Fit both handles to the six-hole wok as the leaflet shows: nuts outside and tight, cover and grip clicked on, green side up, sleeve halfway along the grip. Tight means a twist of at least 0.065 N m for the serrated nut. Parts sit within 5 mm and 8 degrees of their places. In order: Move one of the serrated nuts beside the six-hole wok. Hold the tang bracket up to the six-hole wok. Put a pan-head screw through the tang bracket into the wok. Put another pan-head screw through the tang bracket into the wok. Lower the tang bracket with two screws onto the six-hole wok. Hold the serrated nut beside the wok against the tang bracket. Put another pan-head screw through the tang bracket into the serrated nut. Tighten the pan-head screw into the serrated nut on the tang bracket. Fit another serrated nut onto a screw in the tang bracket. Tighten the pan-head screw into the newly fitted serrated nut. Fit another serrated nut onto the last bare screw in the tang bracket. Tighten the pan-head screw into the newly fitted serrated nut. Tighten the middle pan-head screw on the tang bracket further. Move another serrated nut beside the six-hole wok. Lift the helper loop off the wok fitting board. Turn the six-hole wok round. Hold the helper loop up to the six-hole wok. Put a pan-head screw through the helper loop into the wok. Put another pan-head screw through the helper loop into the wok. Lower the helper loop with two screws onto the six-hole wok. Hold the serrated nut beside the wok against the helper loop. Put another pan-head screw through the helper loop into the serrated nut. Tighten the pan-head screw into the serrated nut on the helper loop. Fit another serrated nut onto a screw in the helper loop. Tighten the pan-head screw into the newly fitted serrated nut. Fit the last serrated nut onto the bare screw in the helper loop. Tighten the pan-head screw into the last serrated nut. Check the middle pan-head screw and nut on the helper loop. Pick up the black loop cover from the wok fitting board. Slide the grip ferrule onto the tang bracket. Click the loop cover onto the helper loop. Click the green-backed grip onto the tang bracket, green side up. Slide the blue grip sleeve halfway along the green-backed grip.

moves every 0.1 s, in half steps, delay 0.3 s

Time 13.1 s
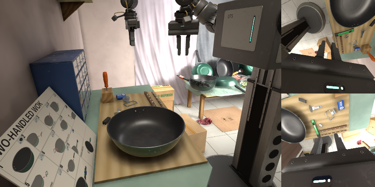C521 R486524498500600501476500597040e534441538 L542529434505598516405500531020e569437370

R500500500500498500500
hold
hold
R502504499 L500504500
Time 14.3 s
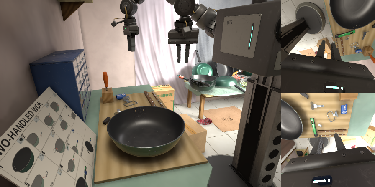C521 R485532497500600500462500593040e532449537 L542538434506598516405500531020e568445370

R500542500e500544500 L502544499e500544500
R500542500e502542499 L500542500e502544499
R500544500e502544499 L500542500e502544499
R500546500e500546500 L500544500e500546500
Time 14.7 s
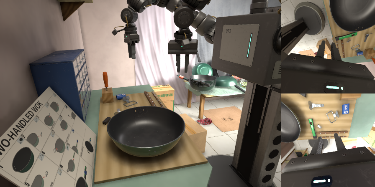C521 R485542497500600500462500593040e532459538 L542548434506598516405500531020e567454370

R500544500e500546500 L502544499e500544500
R500540500e500542500 L500542500e500542500
R502534499e502538499 L500536500e504538500
R502522499e505530497 L500524500e507530501
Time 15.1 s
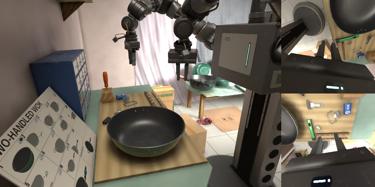C521 R485550497500600500462500593040e532468538 L542556434506598516405500531020e568464370

R500510500
hold
hold
hold
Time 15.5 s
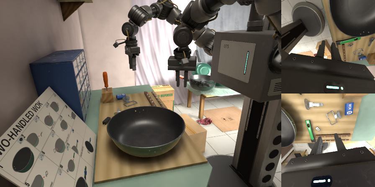C521 R485557497500600500462500593040e533476537 L542564434506598516405500531020e568471370

hold
L466518522503488501500
L431536545503476501500
L412546556504472500500
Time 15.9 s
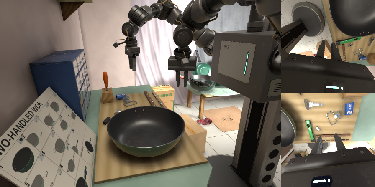C521 R485557497500600500462500593040e533476537 L542563434505598517405500531020e569472370

L408548558504472500500
L409548555505470502500
L411546555505470502500
L410544557508470503500e461556562
